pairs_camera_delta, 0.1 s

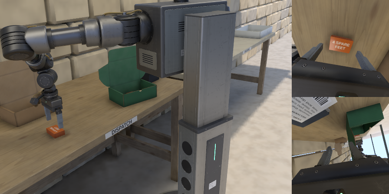R 8 -239 1870, -67 68 -30, 61 28 -74, 56. L -419 113 1314, 3 93 38, -69 -26 68, 106. Base. Camera 645, -3 -93 -37

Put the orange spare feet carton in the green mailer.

R: position x=+0 y=+0 z=+0 | L: position x=+0 y=+3 z=+1 | base forward=+0 left=+0 turn_left=+0.0
